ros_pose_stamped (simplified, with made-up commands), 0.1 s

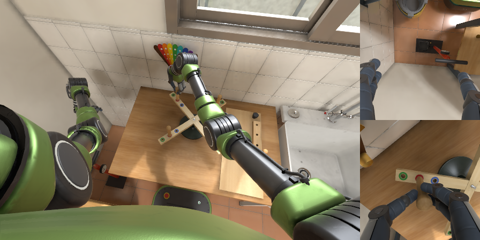R 658 138 181, -5 -5 -100, -48 -87 7, 5, tips 0 -11 144, 12 9 146, -12 14 147. L 443 594 63, 0 0 -100, -100 0 0, 126, tips 0 75 145, 12 -74 147, -12 -74 147. Camera 99 15 908, 46 9 -88, 19 -98 0
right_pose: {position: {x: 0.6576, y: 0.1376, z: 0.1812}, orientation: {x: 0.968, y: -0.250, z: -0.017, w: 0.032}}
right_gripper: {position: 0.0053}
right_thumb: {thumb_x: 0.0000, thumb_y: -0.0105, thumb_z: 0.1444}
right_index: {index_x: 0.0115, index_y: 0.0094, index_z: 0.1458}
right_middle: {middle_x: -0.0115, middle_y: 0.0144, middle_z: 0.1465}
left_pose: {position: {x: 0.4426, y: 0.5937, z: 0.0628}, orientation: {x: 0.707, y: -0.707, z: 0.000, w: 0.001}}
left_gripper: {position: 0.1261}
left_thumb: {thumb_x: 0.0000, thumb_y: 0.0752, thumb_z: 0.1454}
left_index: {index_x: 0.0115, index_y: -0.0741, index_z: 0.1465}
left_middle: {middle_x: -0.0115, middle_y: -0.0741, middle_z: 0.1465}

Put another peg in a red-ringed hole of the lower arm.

right_pose: {position: {x: 0.6582, y: 0.1377, z: 0.1681}, orientation: {x: 0.968, y: -0.250, z: -0.019, w: 0.032}}
right_gripper: {position: 0.0000}
right_thumb: {thumb_x: 0.0000, thumb_y: 0.0031, thumb_z: 0.1378}
right_index: {index_x: 0.0115, index_y: -0.0002, index_z: 0.1420}
right_middle: {middle_x: -0.0115, middle_y: -0.0007, middle_z: 0.1406}
left_pose: {position: {x: 0.4424, y: 0.5935, z: 0.0629}, orientation: {x: 0.707, y: -0.707, z: 0.000, w: 0.001}}
